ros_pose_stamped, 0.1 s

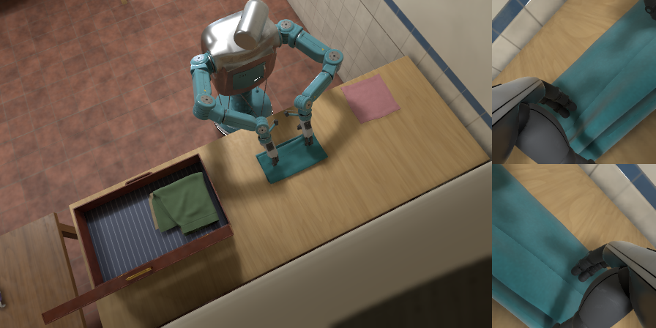R 637 -101 49, -12 0 -99, 99 0 -12, 80, tips 15 -1 124, 21 94 125, 4 94 125. L 616 101 47, -12 0 -99, -99 0 12, 80, tips 15 1 124, 21 -94 125, 4 -94 126. Base. Camera 1153 -423 1602, -32 11 -94, 43 90 -4
right_pose: {position: {x: 0.6366, y: -0.1011, z: 0.0485}, orientation: {x: -0.705, y: -0.707, z: 0.041, w: 0.042}}
right_gripper: {position: 0.0798}
right_thumb: {thumb_x: 0.0152, thumb_y: -0.0006, thumb_z: 0.1242}
right_index: {index_x: 0.0210, index_y: 0.0940, index_z: 0.1253}
right_middle: {middle_x: 0.0045, middle_y: 0.0945, middle_z: 0.1254}
left_pose: {position: {x: 0.6159, y: 0.1015, z: 0.0473}, orientation: {x: 0.705, y: -0.707, z: -0.043, w: 0.043}}
left_gripper: {position: 0.0800}
left_thumb: {thumb_x: 0.0153, thumb_y: 0.0006, thumb_z: 0.1242}
left_index: {index_x: 0.0211, index_y: -0.0945, index_z: 0.1254}
left_middle: {middle_x: 0.0043, middle_y: -0.0943, middle_z: 0.1256}
base: {forward: 0.0000, left: 0.0000, turn_left: 0.000}

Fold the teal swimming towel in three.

right_pose: {position: {x: 0.6366, y: -0.1012, z: 0.0405}, orientation: {x: -0.705, y: -0.707, z: 0.040, w: 0.041}}
right_gripper: {position: 0.0799}
right_thumb: {thumb_x: 0.0153, thumb_y: -0.0005, thumb_z: 0.1242}
right_index: {index_x: 0.0209, index_y: 0.0947, index_z: 0.1252}
right_middle: {middle_x: 0.0045, middle_y: 0.0947, middle_z: 0.1254}
left_pose: {position: {x: 0.6163, y: 0.1024, z: 0.0393}, orientation: {x: 0.705, y: -0.707, z: -0.041, w: 0.042}}
left_thumb: {thumb_x: 0.0154, thumb_y: 0.0005, thumb_z: 0.1242}
left_index: {index_x: 0.0210, index_y: -0.0947, index_z: 0.1254}
left_middle: {middle_x: 0.0044, middle_y: -0.0945, middle_z: 0.1256}
